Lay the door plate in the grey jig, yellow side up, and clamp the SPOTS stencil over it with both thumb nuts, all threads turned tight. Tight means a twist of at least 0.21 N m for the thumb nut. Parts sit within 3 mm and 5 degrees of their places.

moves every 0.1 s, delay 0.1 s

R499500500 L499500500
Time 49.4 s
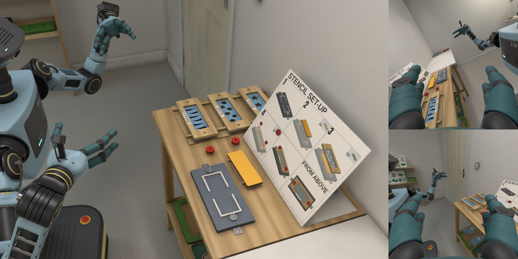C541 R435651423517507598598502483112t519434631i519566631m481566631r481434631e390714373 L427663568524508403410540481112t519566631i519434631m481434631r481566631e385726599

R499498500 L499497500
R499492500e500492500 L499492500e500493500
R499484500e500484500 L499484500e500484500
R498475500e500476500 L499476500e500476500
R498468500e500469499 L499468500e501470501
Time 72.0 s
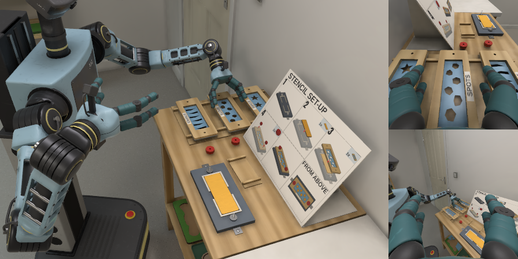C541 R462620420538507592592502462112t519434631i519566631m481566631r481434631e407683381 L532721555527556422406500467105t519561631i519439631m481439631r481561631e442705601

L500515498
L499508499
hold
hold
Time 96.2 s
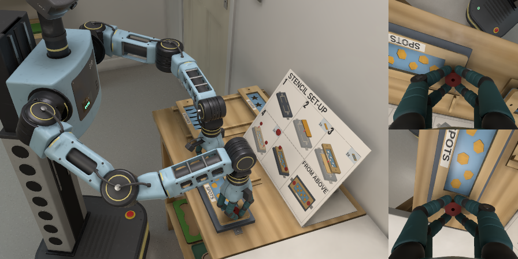C541 R528724427500600500582500557003t519490630i519509630m481511630r481489630e454682412 L512724475500600499444501583004t519510630i519490630m481490630r481510630e477664544

hold
hold
R499499501 L499499501
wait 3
R499499501500500500500
hold
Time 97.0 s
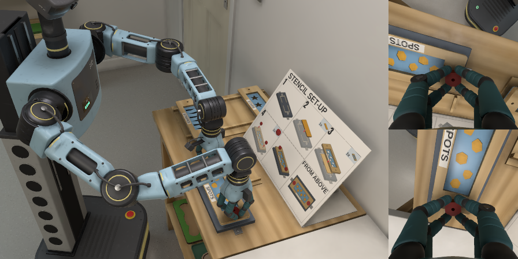C541 R528724427500600500582500557004t519490630i519509630m481511630r481489630e454682412 L512724475500600500445500583004t519510630i519490630m481490630r481511630e477664543

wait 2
R499500502500499500500t500505498i501494498m501492497r501508497 L499500501500499500500t500495498i500509496m500508497r500492496
R499500502500497500500t500502499i500498499m500498499r500502499 L499501502501498500500t500499499i500503499m500502499r500498499
R499500502500492500500t500499500i500501500m500501500r500499500 L499501502501493500500t500501500i500499500m500499500r500501500
R499500502500485500500t500496500i500503500m500503500r500497500 L499501501501485500500t500503500i500497500m500497500r500503500
R499500502500467500500t500496500i500504500m500504500r500496500 L499501501500467500500t500504500i500496500m500496500r500504500
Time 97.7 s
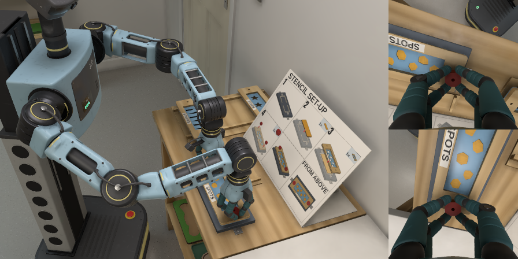C541 R528724427500600500580500561006t519489630i519511631m481512631r481488631e454682412 L512724475500600500441499581007t519511631i519488630m481488631r481512630e477664543

R498500502500449500500 L499500501500449499500
R498499501500435500500 L499499501500435499500t500502500
R498499501500429500500 L499498501500429500500
R499498500500427500500 L499499501499427500500t500501500
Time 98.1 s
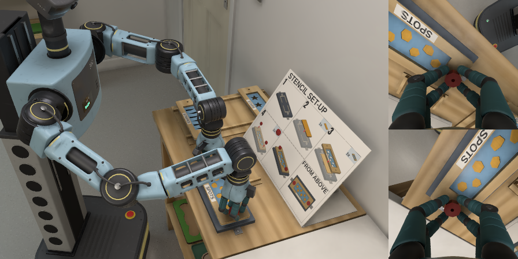C541 R527724428500600500537500593013t519485630i519514631m481515631r481483631e454680410 L512724475500600501408500539014t519515631i519485630m481484631r481515630e476664542

R499499501500426500500t500499500i500501500m500501500 L499499501499427500500t500501500r500501500
R499499501500426500500i500502500 L499499502500426500500t500501500i500499500m500499500
R499499501500426500500 L499499502500426500500r500501501
R499499501500426500500i500501500 L499499501500426500500t500501501i500499501r500501501
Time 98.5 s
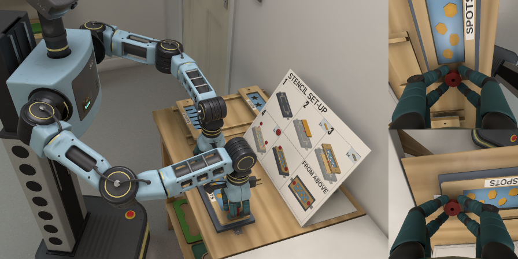C541 R527724428500600500457500590015t519484630i519515631m481516631r481484631e454678409 L512724475499600500409499459015t519516631i519484630m481484631r481516630e477665543

R499499501500426500500 L499500501500426499500
R499499500500427500500 L499500501500426499500t500501500
R499499501500427500500 L499500501500426500500
R499499501500426499500t500499500 L499499501500427500500
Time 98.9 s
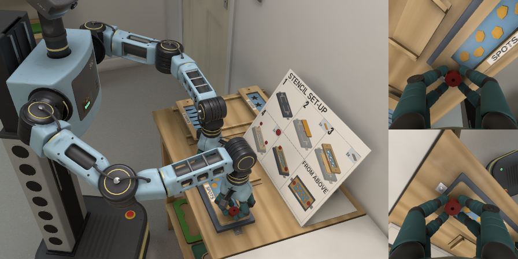C541 R527724428500600500405500531016t519484630i519516631m481516631r481484631e454676408 L512724475500600500467500406017t519517631i519483631m481483631r481517631e477665543

R499499501500426500500 L499499501500427500500
R498499501500426500500i500501500m500501500r500499500 L498499501500426500500
R499499501500426500500 L498500501500426500500
R499499501500426500500 L499500502500426500500
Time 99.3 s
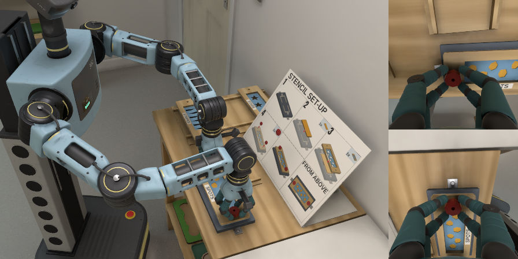C541 R527724428500600500413500451017t519483630i519516631m481516631r481483631e454674407 L512724475500600500546500411018t519517631i519483631m481483631r481517631e477666543

R499499501500426500500 L499499502500426500500e499506499
R499499501500426500500 L499499501500426500500
R499498501501426500500 L499499501500426500500
R499499501501427500500 L499500501500427500500
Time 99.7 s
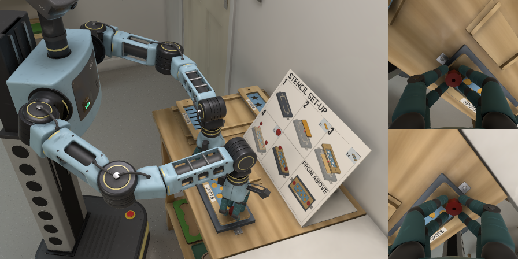C541 R528724428500600500476500403018t519483630i519517631m481517631r481483631e454672406 L512724475500600500596500474018t519517631i519483631m481483631r481517631e476667543

R499499500500427500500 L499499501500427500500
R499499500500426500500 L499499501500426500500
R499499501500426500500 L499499501500426500500
R499499501500426500500 L499500501500426500500
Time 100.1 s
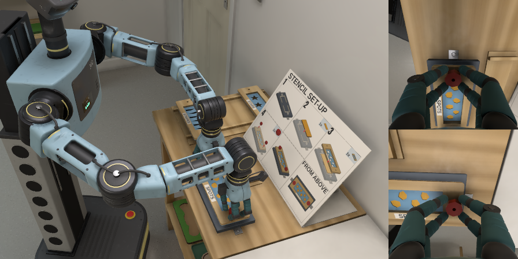C541 R528724428500600500554500416018t519483630i519517631m481517631r481483631e454671406 L512724475500600500585500552018t519517631i519483631m481483631r481517631e476668543

R499499501500426500500 L499500501500426500500
R499499501500426500500 L499499501500426500500
R499499501500430500500 L499499501500430500500
R499499501500449500500 L499499502500449500500
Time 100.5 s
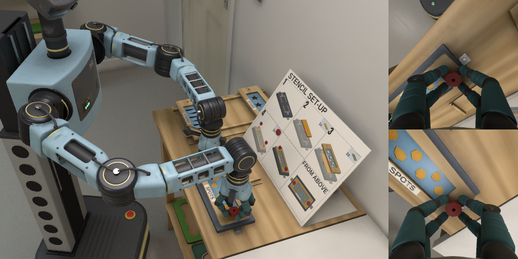C541 R527724428500600500598500482018t519483630i519517631m481517631r481483631e454670405 L512724475500600500520500598018t519517631i519483631m481483631r481517631e476669543

R499499501500471500500
hold
hold
hold
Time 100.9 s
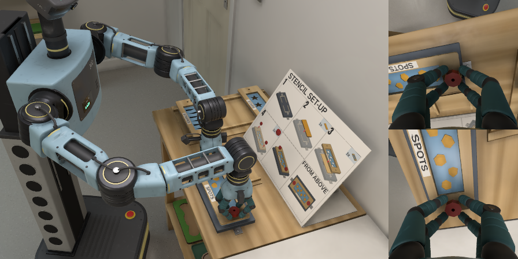C541 R528724428500600500599500517018t519483630i519517631m481517631r481483631e454669405 L512724475500600501486499599018t519517631i519483631m481483631r481517631e476669543

hold
R498499501500502500500t500503500i500496500m500496500r500504500 L499500501500501499500t500496501i500506500m500504501r500494500
R498499501500504500500 L499500501500504499500t500496501
R499499501500510500500t500503500i500496500r500504500 L499500501500509500500t500495500i500506500m500504500r500494500
R499499501500518500500t500503500i500496500m500496500r500499500 L499499501500518500500t500494500i500506500m500503500r500494500
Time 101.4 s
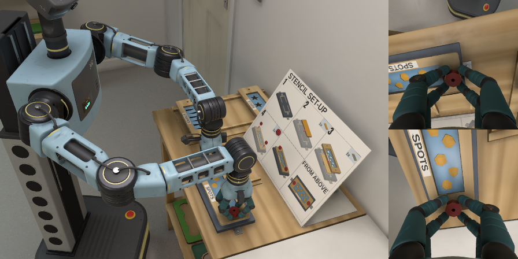C541 R527724428500600500599500515013t519486630i519514631m481515631r481485631e454669405 L512724475501600501488499599010t519514632i519488632m481486632r481512631e476669543

R499499501500535500500t500503500i500496500m500495500r500499500e501506504 L499499501500535500500t500498499i500506499m500500499r500494499
R499499501500552500500t500503501i500496501m500501500 L499499501500552500500t500497499i500504499m500503499r500496499
R499499501500565500500t500503501i500496500m500501500 L499499501500565500500t500495497i500508496m500508497r500492496
R498500501500571500500t500504500i500501500 L499499501500571500500t500492496i500513493m500513495r500488494
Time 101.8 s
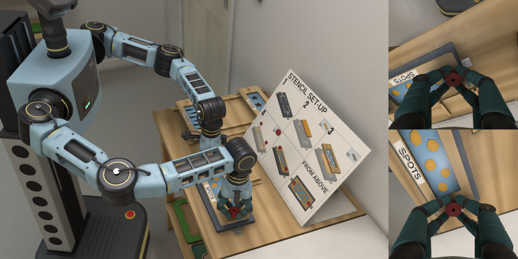C541 R528724428500600500597500475005t519489631i519510631m481515632r481484631e454671406 L512724475500600501527499596006t519512631i519489632m481487631r481510632e476668543

R498500501500573500500t500505500 L499499501500573500500t500491496i500514493m500514494r500487493
R498499501500573500500t500501500i500498500m500497499r500502500 L499499501500573500500
R499499500499574500500t500503498i500493498m500492497r500507498 L499498501500573500500
R498499500499574500500t500506497i500488496m500487495r500511496 L499498501500574500500t499495498
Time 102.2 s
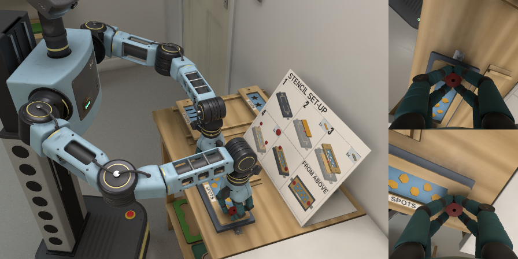C541 R528724428500600501550501413000t519492631i519509631m481516632r481485631e454672406 L512725475500600500588500547000t519507629i519491631m481491630r481508630e476667543

R498499501499574500500t500508496i500487494m500486494r500512495 L499498501500574500500
R497499501500573500500i500489495r500510496 L498498501500574500500
R497499501500573500500m500489496 L498498501500573500500
R497498501500573500500 L498498501499573500500
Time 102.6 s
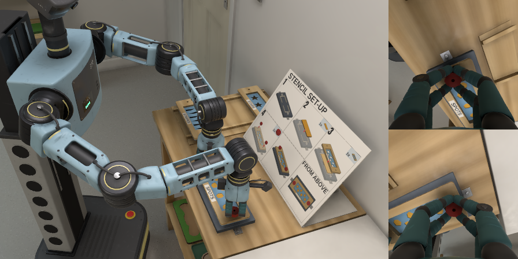C541 R528724427500600500471500404000t519494630i519507630m481512630r481489630e454673406 L512725475500600500595500468000t519507629i519491631m481491630r481508630e476666543

R497499502499574500500m500490496 L499498501499574500500e499502499
R497499502499574500500 L499498502499574500500
R497499503500574500500 L499498502500574499500
R497499503500573500500 L499498501500573499500
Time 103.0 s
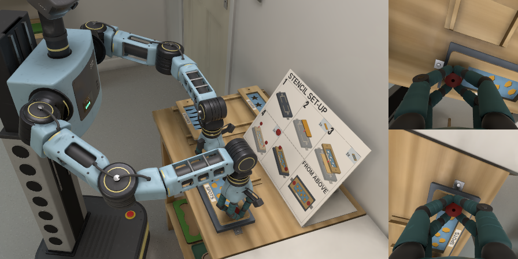C541 R528724427500600500410500456000t519494630i519506630m481512630r481488630e454675407 L512725475499600500542500409000t519507629i519492631m481491630r481508630e476666543

R497499503500573500500 L499498501500573500500
R498499503500573500500 L499498501500574500500
R498499503500573500500 L499499501500574500500
R498499503500573500500e502508507 L499499501499574500500
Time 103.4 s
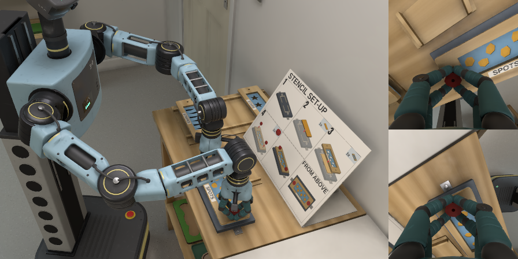C541 R528724427500600500406500535000t519493630i519506630m481511630r481488630e453676407 L512725475500600501463500407000t519507629i519492631m481491630r481508630e476666543

R498499503500573500500 L499499501500573500500
R499499503500574500500t499507497i500489495m500491497r500511495 L499498501500573500500
R499499503500574500500 L499498501500573500500
R499499503500574500500i500489494 L499499501500574500500
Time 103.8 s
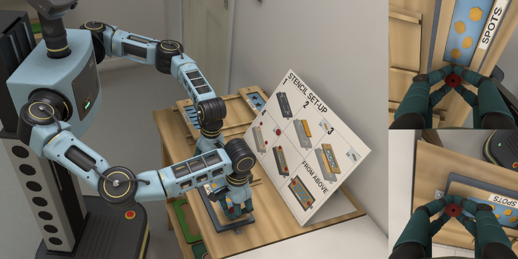C541 R527725427500600500461500592000t519493630i519506630m481512630r481488630e453679409 L512725475500600501407500463000t519507629i519492631m481491630r481508630e477665543

R499499503500573500500m500490496 L499499501500574501500
R499499503500573500500 L499499501500574500500
R499499503500573500500i500490495 L499499501500574500500
R500499502500570499500 L499498501500570500500
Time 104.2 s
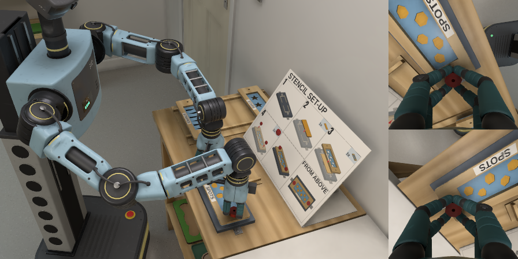C541 R527725427500600500540501592000t519493630i519506630m481512631r481488630e454681410 L512725475500600501410500543000t519507629i519492631m481491630r481508630e477664543

R500499502500551499500 L499498501500551500500
hold
hold
R499499502500503500500m500491496 L499499501500503500500
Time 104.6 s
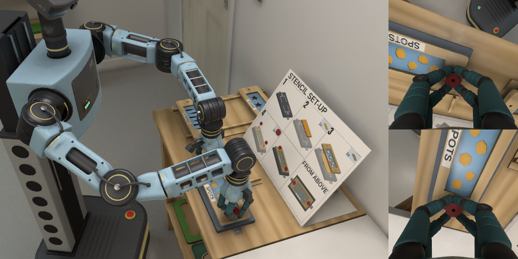C541 R527725427500600500581500558000t519493630i519506630m481512631r481488630e453682411 L512725475500600500444500583000t519507629i519492631m481491630r481508630e477664543

hold
hold
hold
R500499502501499499500t500503499i500495498m500495499r500506498 L499498501500499500500t499497498i500510495m500508496r500490495
R500499502501497499500t501500500i500499500m500499500r500499500 L499498501500497500500t499502500i500503498m500502499r500497498
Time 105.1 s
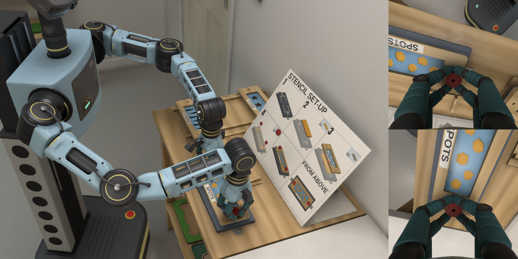C541 R527725427500600500582500557000t519493630i519506630m481512631r481488630e454682411 L512725475500600500445500584000t519508629i519492630m481491630r481508630e477664543

R500498501501492499500t500498500i500502500m500502500r500498500 L499498502500493500500t499507501i500494500m500494501r500506500
R499498501500484500500t500496500i500504500m500504500r500496500 L498498502500485500500t500508502i500491501m500492502r500508501
R499498501500467500500t499492500i500510500m500507500r500494500 L498497502500467500500t500508502i500491501m500492501r500508501
R499498501500449500500t499491500i500512500m500508500r500493500 L499497501500449500500t500507501i500492501m500493501r500507501
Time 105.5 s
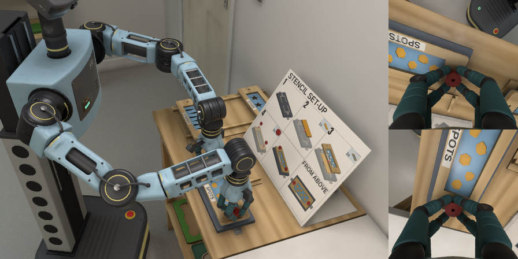C541 R527724428500600500572500569005t519488631i519510630m481515631r481483631e453681410 L512724475500600500433500574014t519516631i519485631m481485631r481515631e477664543

R500498501500435500500t500495500i500511500e502495500 L499498501500435500500t500502500i500496500m500497500r500503500
R500498501500429500500t500498500i500504500m500500501r500501500 L499498501499429500500i500499500m500499500r500501500
R499498501500427500500i500500501m500497500r500504500 L499499501499427500500i500501500m500501500r500499500
R499498501500426500500 L499499502500427499500t500499500i500502500
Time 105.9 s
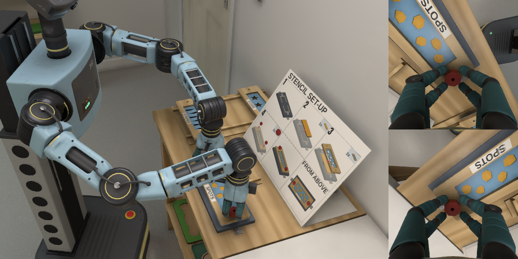C541 R528724428500600501507499600019t519483631i519518630m481519631r481481631e454680410 L512724475500600500400500510020t519518631i519482631m481482631r481518631e477664543

R499498501500426500500 L499499501500427500500
R499499500500426500500 L499499501500426500500
R499499501500426500500 L499499501500426500500
R499499501500426500500 L499499501500426500500
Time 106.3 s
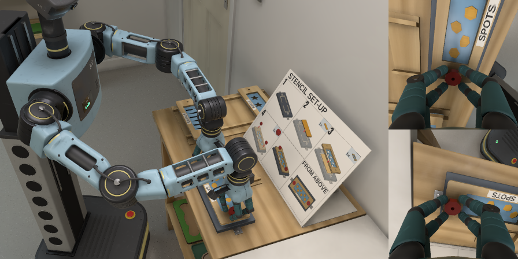C541 R528724427499600500432499573018t519483631i519517631m481517631r481483631e454677408 L512724475499600500425500434018t519517631i519483631m481483631r481517631e477664543

R499499501500426500500 L499499501500426499500e499505499
R499499501500426500500 L499499501500426499500
R499499501500427499500 L499499501500426500500
R498499501500426499500 L499500502500427500500
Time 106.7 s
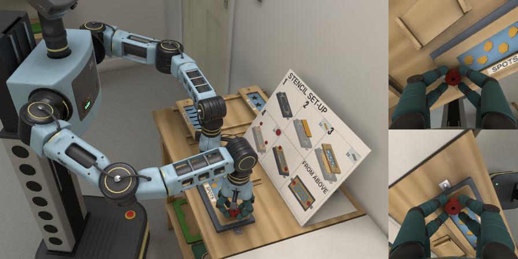C541 R528724428499600500400499500018t519483631i519517631m481517631r481483631e454675408 L512724475500600500497500400018t519517631i519483631m481483631r481517631e477665543

R499499501500426499500 L498500501500427500500
R499499501500426500500 L498500501500426500500
R499499501500426500500 L499499501500426500500
R499499501500427500500 L499499501500426500500
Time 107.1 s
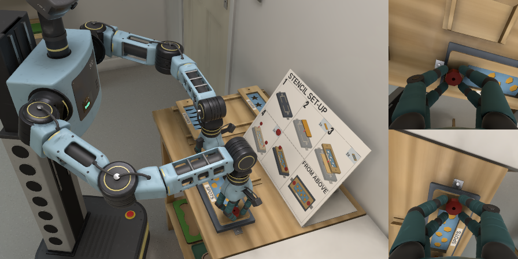C541 R528724428500600499432499427018t519483631i519517631m481517631r481483631e454673407 L511724475500600500571500429018t519517631i519483631m481483631r481517631e476666543

R499499501500426500500 L499499501500426500500
R499498500500426500500 L499499501500426500500
R498499500500426500500 L499499501500426500500
R499499501500426500500 L499499501500427500500
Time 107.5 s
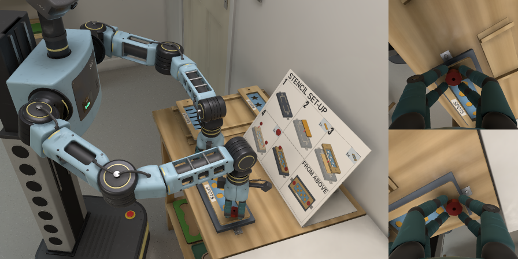C541 R528724428500600499507499400018t519483631i519517631m481517631r481483631e454672406 L512724475500600500600500503018t519517631i519483631m481483631r481517631e476667543

R499499501500427500500 L499499501500427500500
R499498501500426500500 L499500501500426500500
R499499501500426500500 L499500502500426500500
R499499501500426500500 L499500502500426500500e498507498
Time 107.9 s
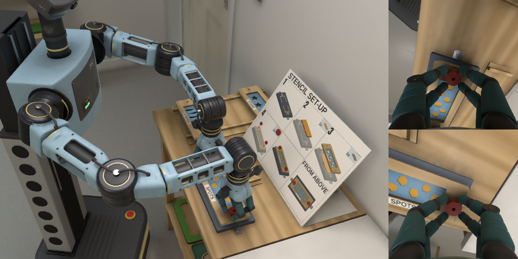C541 R528724427500600499577499437018t519483631i519517631m481517631r481483631e454670405 L512724475500600500566500575018t519517631i519483631m481483631r481517631e476668543

R499499501500426500500e501501502 L499499502500426500500
R499499501500430500500 L499499501500430500500
R499499501500449500500 L499500501500449500500
R499499501500471500500
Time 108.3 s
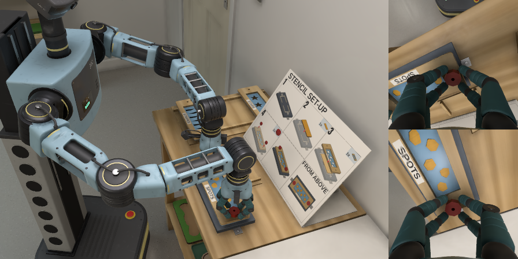C541 R528724428501600500600499508018t519483631i519517631m481517631r481483631e454670405 L512724475500600501496499600018t519517631i519483631m481483631r481517631e476670543

L499499501
hold
hold
hold
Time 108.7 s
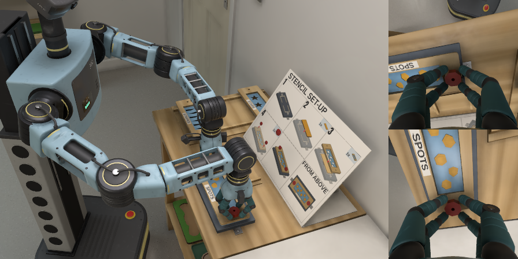C541 R528724427501600500598499518018t519483631i519517631m481517631r481483631e454670405 L512724475500600500487500599018t519517631i519483631m481483631r481517631e476670543

R499499501500502500500t500504500i500495500m500495500r500504500 L499499501500501499500t500495500i500505500m500505500r500495500
R499499501500504500500 L499500501500504500500
R499499501500510500500t500504500i500495500m500495500 L499500502500509500500t500495500i500505500m500505500r500495500
R498499501500518500500t500504500i500495500m500499500r500504500 L499500502500518500500t500495500i500505500m500505500r500494500
R498499501500535500500t500504501i500495500m500501500 L499499501500535500500t500495500i500501500m500505500r500499500
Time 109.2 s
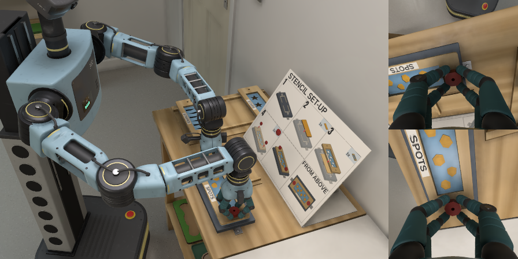C541 R528724427501600500600499509008t519488631i519512631m481514631r481486631e454670405 L512724475500600501495499600008t519511631i519487632m481487631r481513632e476670543

R499499502500552500500t500504500i500495500m500501500r500504500 L499499501500552500500t500495500i500500499m500500499r500500499
R499499502500565500500t500505500i500494500r500504501 L499499501500565500500t500498499i500506498m500505498r500494498
R499500502500571500500t500506499i500494499r500505500 L499499501500571500500t500495497i500512496m500509496r500488496
R499500501500573500500r500506500 L498499501500573500500t499492496i500516494m500514495r500484494
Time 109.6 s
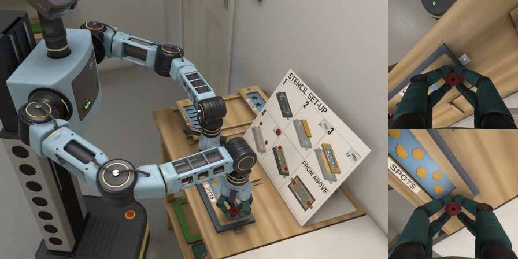C541 R528724427500600500586500448002t519492632i519509632m481515631r481489632e454671406 L512724475500600500555500584002t519508631i519490631m481490631r481510631e476668543

R499500501500573500500r500507499 L498499501500573500500m500513494r500486494
R499500501500574500500t500504498i500492496m500494498r500506497 L499499501500573500500
R499500501499574500500t500507497i500486494m500489496r500511495 L499499502500574500500
R499500501499574500500t500510496i500482492m500485494r500515493 L499499502500574500500
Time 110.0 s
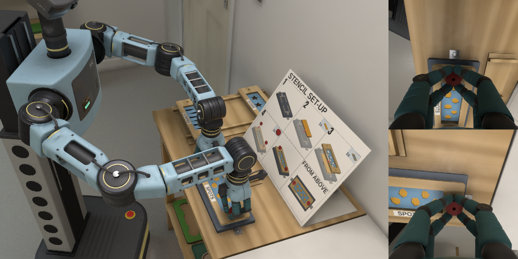C541 R528724428500600500521500402000t519494631i519509632m481513631r481491631e454672406 L512724475500600500598500518000t519507630i519492630m481492630r481509631e476667543

R499500501499573500500 L499499502500574500500
R499500501500573500500 L499499502500573500500
R498500501500573500500t499508496 L499499501500573500500
R498500501500574500500 L499499501500573500500
